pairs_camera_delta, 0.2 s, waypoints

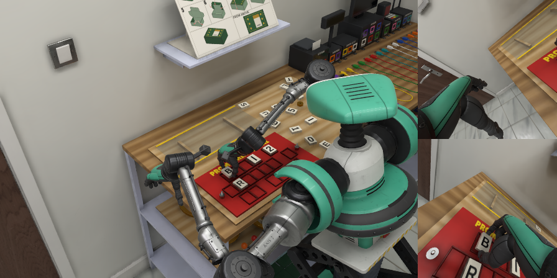R 69 111 1488, 4 79 61, -64 -45 62, 24, tips 15 20 124, 14 73 125, 6 45 63, -10 42 56, -22 41 51. L -123 162 1289, 5 79 61, 64 45 -63, 96, tips 15 12 123, 21 -106 124, 4 -106 125, -13 -107 122, -28 -104 102. Base. Camera 1898, -5 -79 -62

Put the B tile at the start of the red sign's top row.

R: position x=+0 y=+7 z=+6 rotation rx=+0.0 ry=-0.1 rz=-0.1 grip=-15 thumb thumb_x=+0 thumb_y=+12 thumb_z=-2 index index_x=+2 index_y=-11 index_z=-2 middle middle_x=+0 middle_y=-1 middle_z=+0 ring ring_x=+0 ring_y=+0 ring_z=+0 little little_x=+0 little_y=+0 little_z=+0 | L: position x=+0 y=+0 z=+0 | base forward=+0 left=+0 turn_left=+0.0
